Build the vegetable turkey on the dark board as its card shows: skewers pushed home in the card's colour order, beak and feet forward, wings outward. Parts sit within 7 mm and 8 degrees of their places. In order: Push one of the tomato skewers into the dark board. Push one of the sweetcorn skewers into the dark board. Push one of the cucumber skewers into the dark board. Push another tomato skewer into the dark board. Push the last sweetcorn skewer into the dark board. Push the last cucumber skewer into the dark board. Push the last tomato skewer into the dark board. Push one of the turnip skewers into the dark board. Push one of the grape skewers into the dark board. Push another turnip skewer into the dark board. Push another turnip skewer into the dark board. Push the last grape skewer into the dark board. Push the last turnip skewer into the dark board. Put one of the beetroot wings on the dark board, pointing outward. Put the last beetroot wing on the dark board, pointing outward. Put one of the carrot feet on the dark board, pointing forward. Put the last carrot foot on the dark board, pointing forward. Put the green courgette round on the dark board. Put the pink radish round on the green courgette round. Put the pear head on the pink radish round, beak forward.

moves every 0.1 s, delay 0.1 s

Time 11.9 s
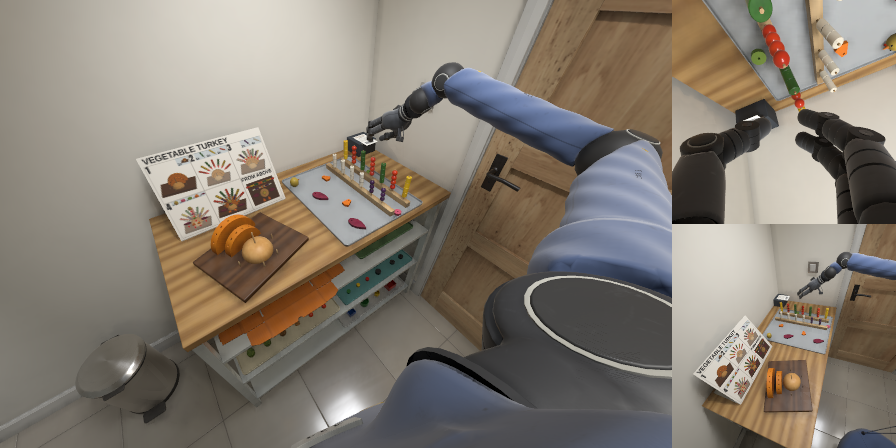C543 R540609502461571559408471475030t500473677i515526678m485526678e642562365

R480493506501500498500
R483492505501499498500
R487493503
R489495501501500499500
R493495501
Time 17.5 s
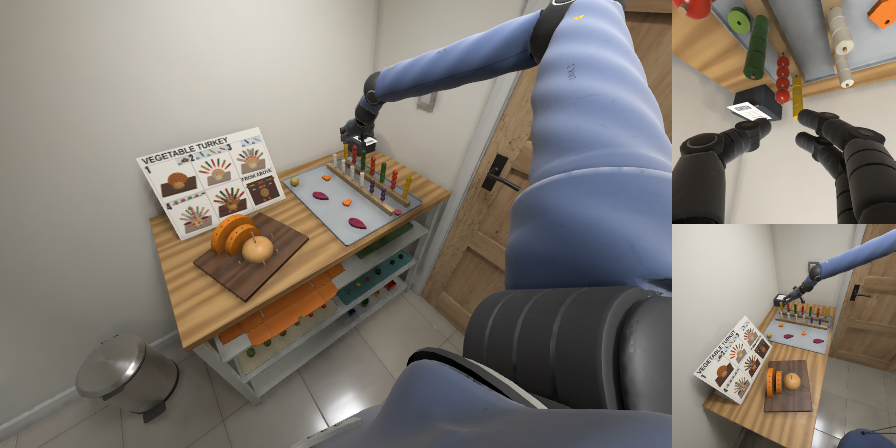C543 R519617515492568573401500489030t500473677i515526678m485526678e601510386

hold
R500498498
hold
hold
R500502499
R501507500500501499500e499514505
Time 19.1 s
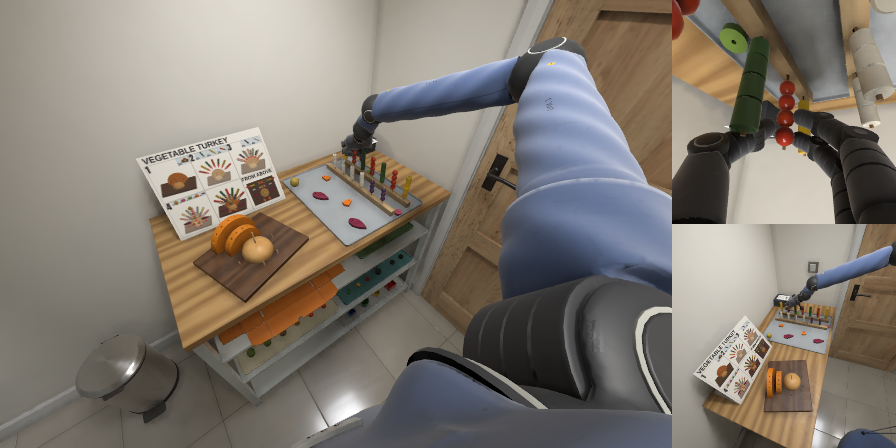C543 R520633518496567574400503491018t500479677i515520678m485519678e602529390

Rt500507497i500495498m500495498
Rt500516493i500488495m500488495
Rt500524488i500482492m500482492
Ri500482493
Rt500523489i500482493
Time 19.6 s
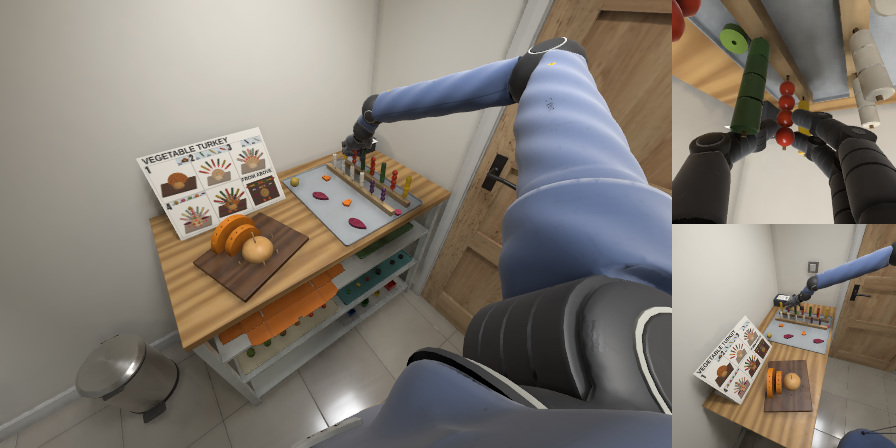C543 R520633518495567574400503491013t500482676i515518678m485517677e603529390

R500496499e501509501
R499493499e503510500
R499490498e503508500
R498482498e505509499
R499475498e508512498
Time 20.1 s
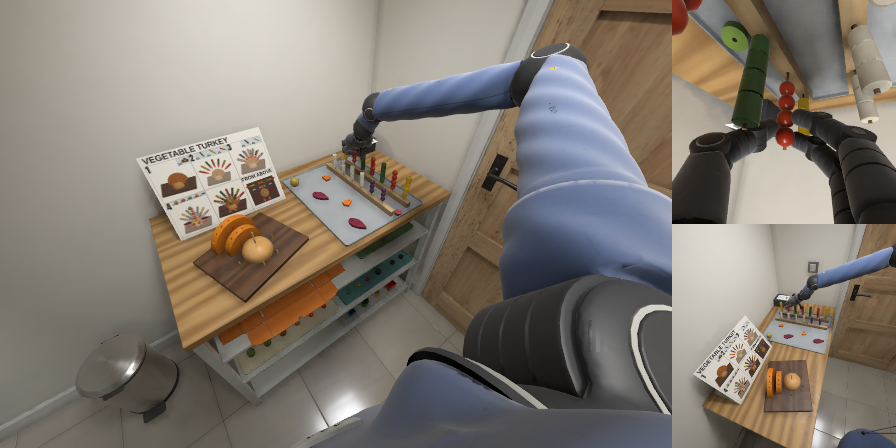C543 R520632518495567574400503491013t500482676i515518678m485517677e604531390

R499469497e508507497
R497467497500499500500e504499498
R491472492499498502500e504496497
R484480485497496505500e506496496
R476490477495493508500e510502495
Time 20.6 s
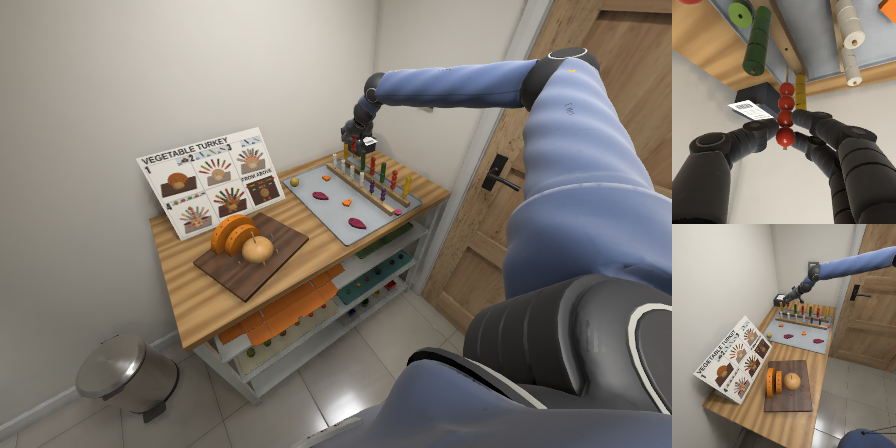C543 R518617516493568573401502489012t500482676i515518678m485517677e609532388

R470499471493491510500e511507495
R467504467492490512500e511507495
R466505466492489513500
R465505466492488513500
R465506466491488512500
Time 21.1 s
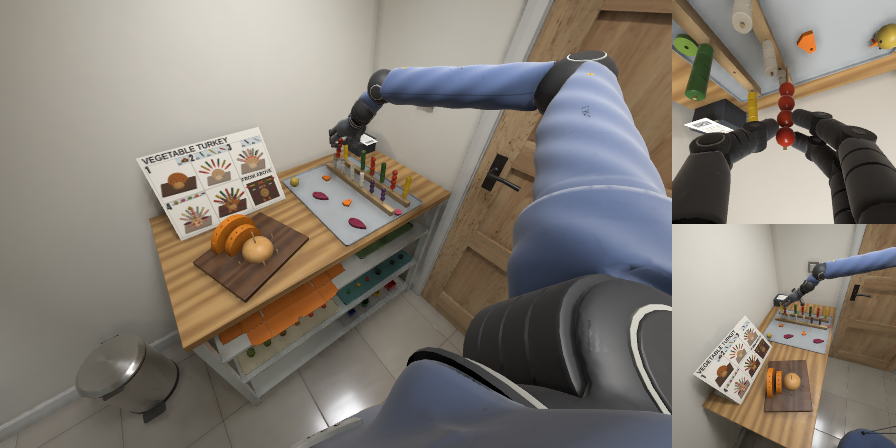C543 R502616501469572562405481475012t500482676i515518678m485517677e616534384

R465505466491489513500e504510499
R465506466492489513500e504511499
R465506466492488513500e504513499
R465507466492488513500e500513501
R465507466492488513500
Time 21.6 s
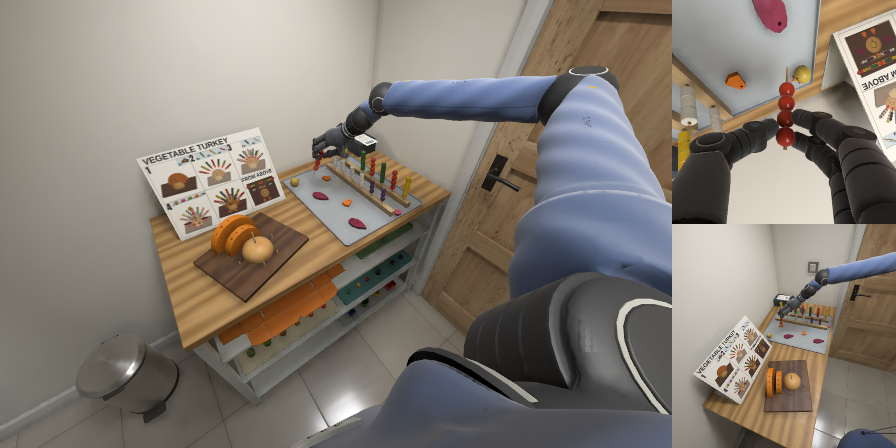C543 R481620483441570541419455461012t500482676i515518678m485517677e619539383

R465506466491488513500
R465506467491489513500
R464507467492489513500e492518506
R464507466492488513500e489517508
R465507466492488513500e487520509
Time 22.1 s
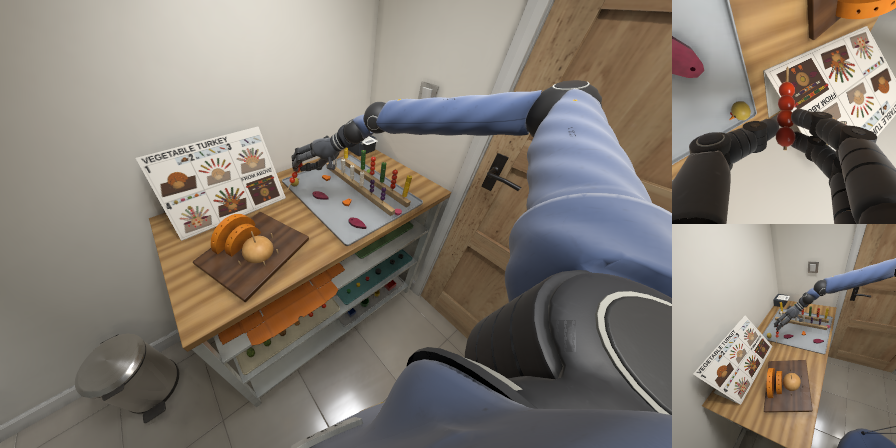C543 R461623464420558516441433455012t500482676i515518678m485517677e616546385

R465507466492489513500e484521510
R466509466492490513500e483524509
R469509469494491511500
R475509473495493508500
R482506480497496505500
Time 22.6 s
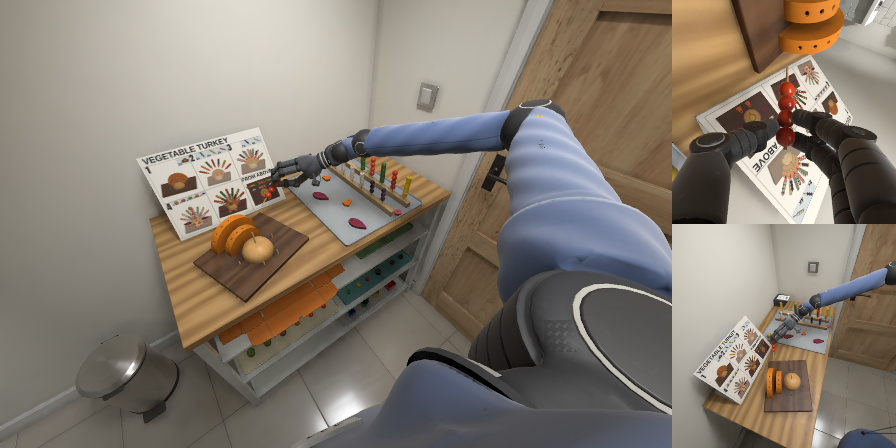C543 R443629446409540492466416457012t500482676i515518678m485517677e608557390

R490505487499499503500
R496502493
Rt500522490i500481492
R499499498
hold
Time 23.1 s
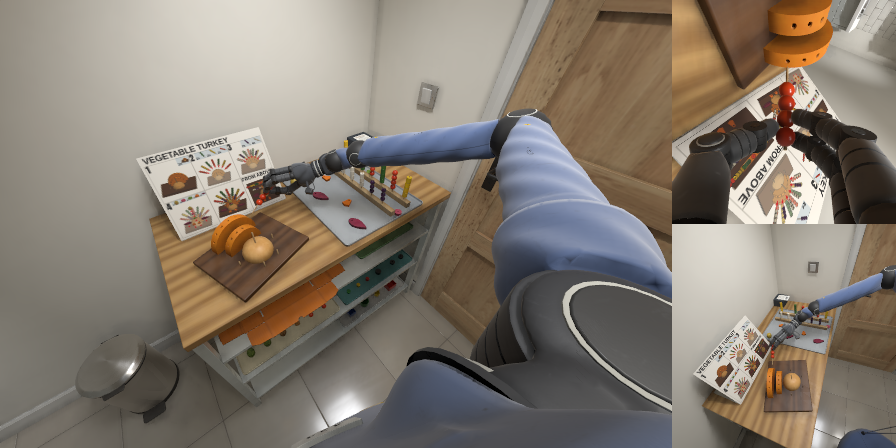C543 R437631440407536488472413458012t500482676i515518678m485517677e606561391

hold
hold
hold
R498500498500499500500
R497501497499499500500
R496502496
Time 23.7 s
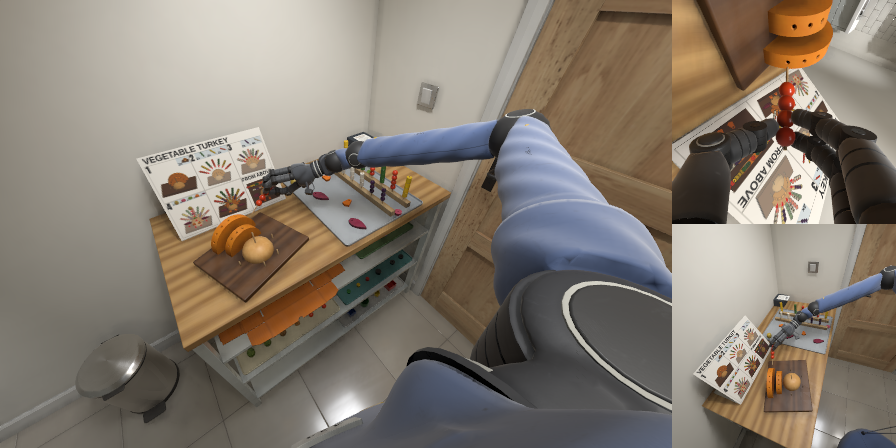C543 R437632440407535487473413458012t500482676i515518678m485517677e605561391

R496502496
R495501497500499500500
R495501497499499500500
R496501497
R496500497
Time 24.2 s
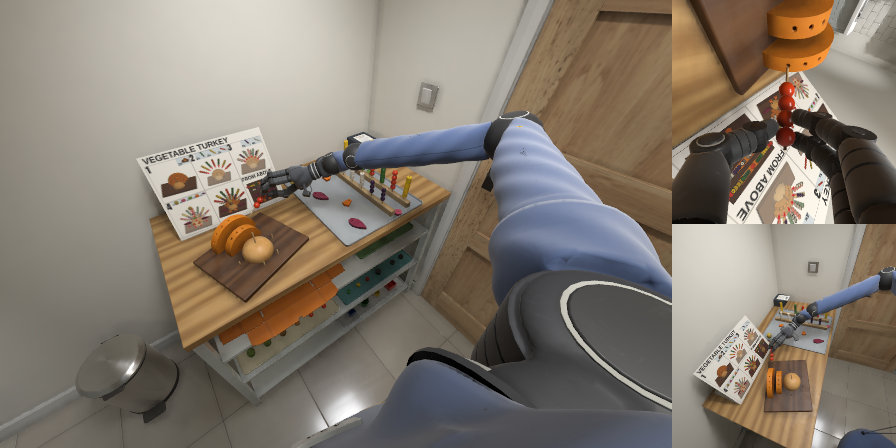C543 R435634439407535486473413460012t500482676i515518678m485517677e603562392

R495500497
R495501496
R497501495
R498500495
R498501495
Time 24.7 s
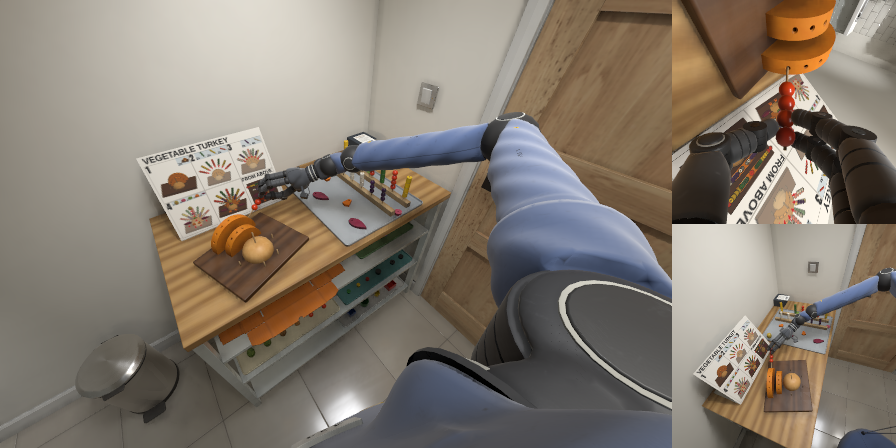C543 R433635437407535486473413460012t500482676i515518678m485517677e602563392

R498501494e496500502
R498501494
R497500495
R497501495
R497501495
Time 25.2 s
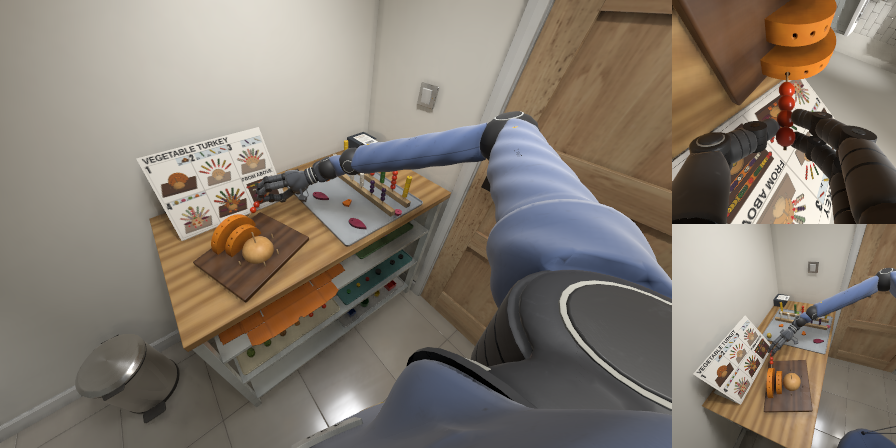C543 R431636435407535486473413460012t500482676i515518678m485517677e601563393

R497501495
R497501494
R497501494
R497501495
R497502494
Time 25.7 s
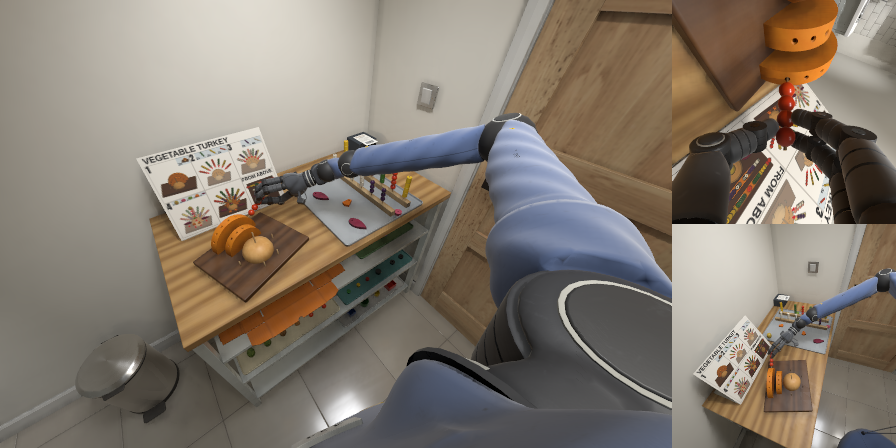C543 R430637433407535486473413460012t500482676i515518678m485517677e601564393

R500498499
R500498499
hold
hold
hold
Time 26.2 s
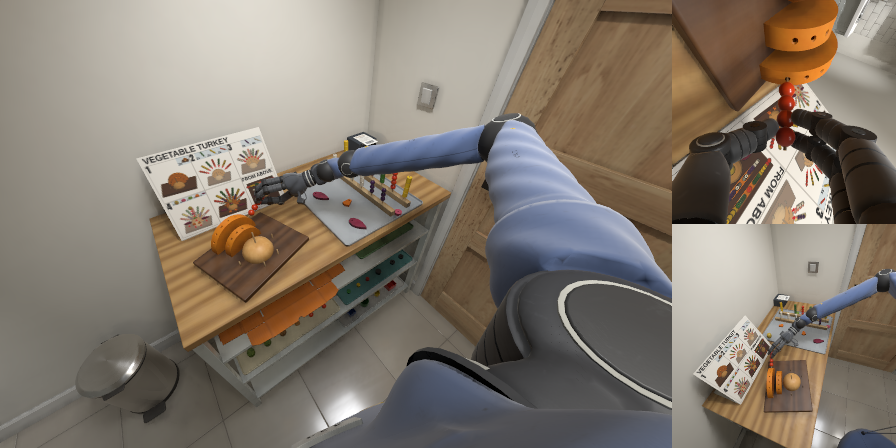C543 R430638433407535486473413460012t500482676i515518677m485517677e601564393

hold
Rt500514494i500487495m500489496
Rt500503499i500497499m500497499
Rt500499500i500501500m500501500
Rt500498500i500502500m500502500
Rt500497500i500503500m500503500
Rt500495500i500505500m500505500
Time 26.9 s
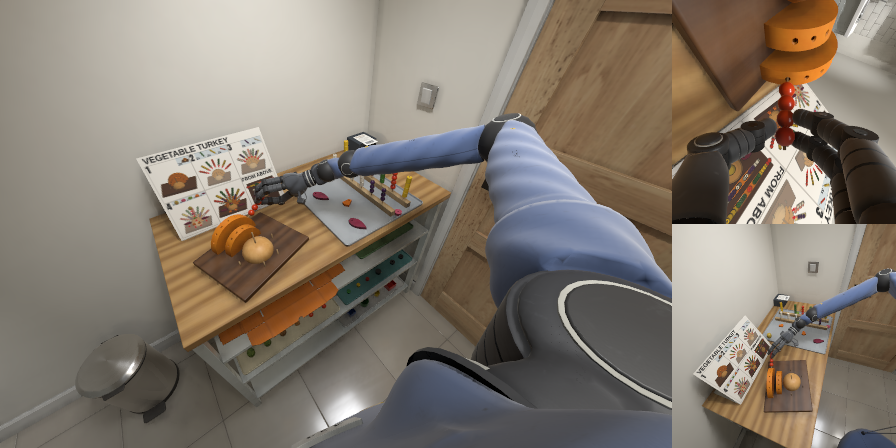C543 R430638433407535486473413460017t500479676i515520678m485519678e601564393

Rt500494500i500506500m500506500
Rt500496500i500504500
hold
hold
R501498499
R505497499
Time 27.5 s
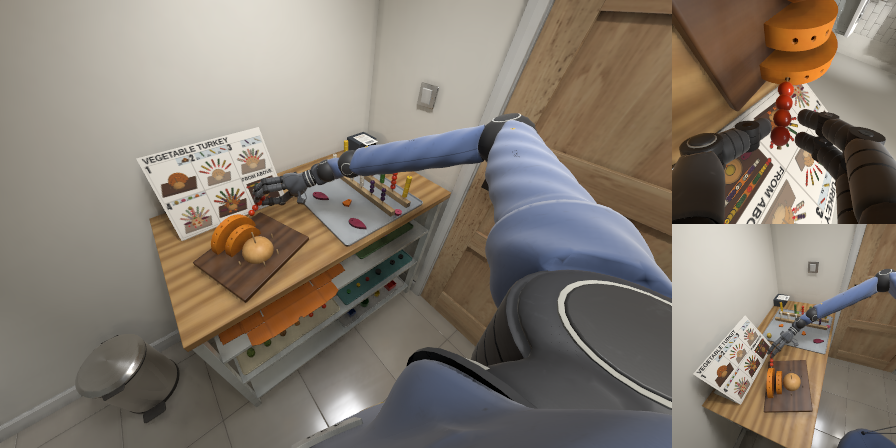C543 R430637433407535486473413460029t500473676i515525678m485525678e601564393

R511494500
R517489503501500500500
R522484508503500499500t500501500
R525477514505499497500t500504499i500498500m500498500
R525471518506499496500t500501500i500500501m500501500e514479494
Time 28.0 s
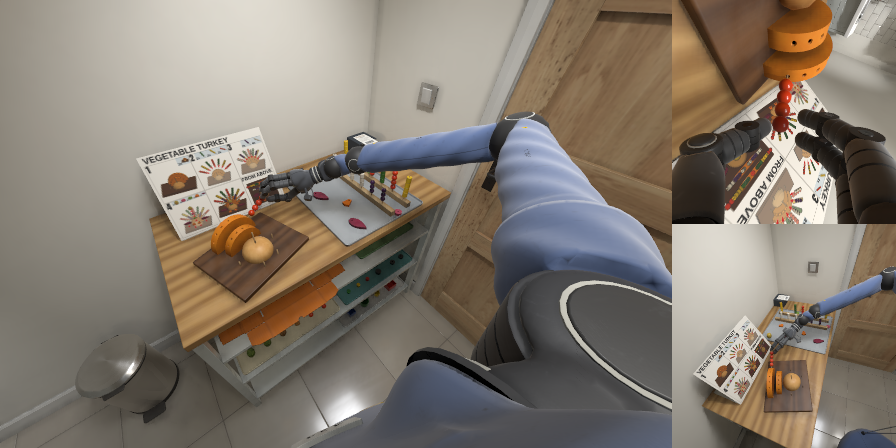C543 R438634435408536487472414458029t500473676i515525678m485525678e607562390

R523467523508499496500m500500501e510475497
R523467527510499495500i500499500
R524471530511498494500i500499499
R526478531511498494500
R528486534510499494500
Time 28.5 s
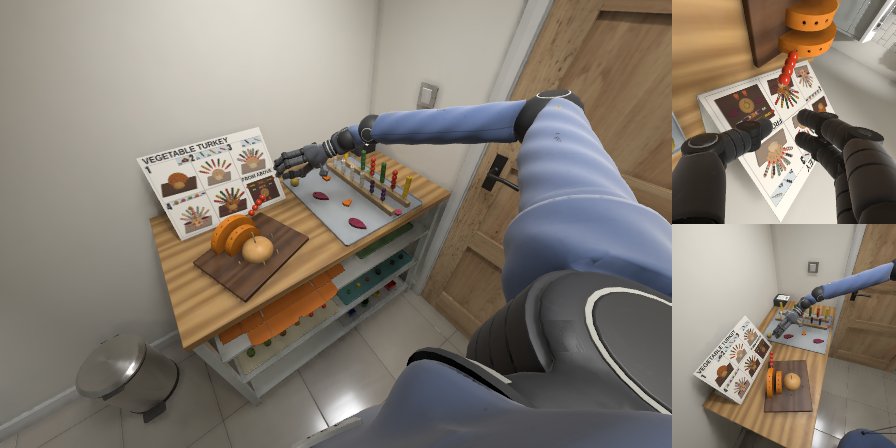C543 R452618450411545492467424444027t500475676i515524678m485525678e614549387

R530493536510499494500e499486500
R530496537511499494500e496487501
R531497538511499494500e497489501
R531498537510499494500e496490502
R531497537511499494500e493491503
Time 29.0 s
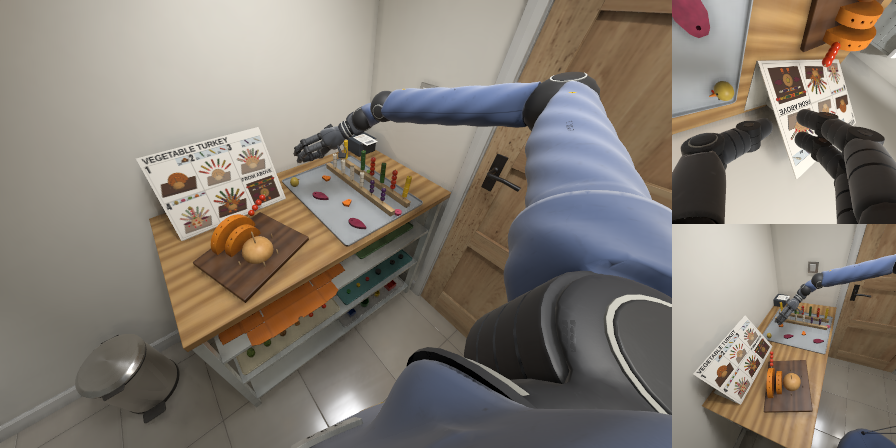C543 R469614470416555500462441429027t500475676i515524678m485525679e614541386

R531497537511499494500e491492504
R531498536511499494500e491493504
R530497537511499494500e491492504
R530498537511500494500e489494505
R531497537511500494500e487495506
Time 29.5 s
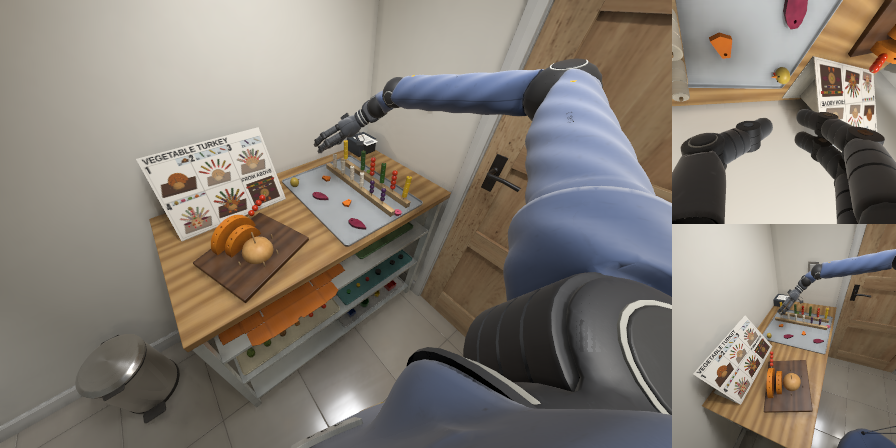C543 R487615492422562509459460418027t500475676i515524678m485525679e611536387

R531498537511499494500e487495506
R530500536511499494500
R530502536511500494500
R530506536511500494500
R528509534510499495500e483515510
